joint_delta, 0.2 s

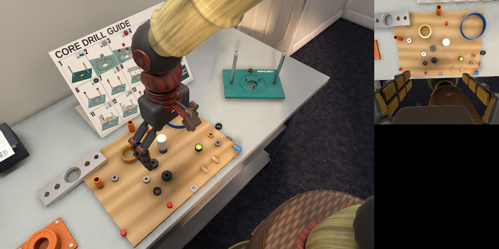R joints -12 5 10 122 0 42 12, 453 91 182, 0 0 -100, 0 -100 0, 132. Torso joints 181. Camera 170 294 700, 46 -42 -78, -69 -72 -1

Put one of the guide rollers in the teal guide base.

R500497498499500505500500 T475
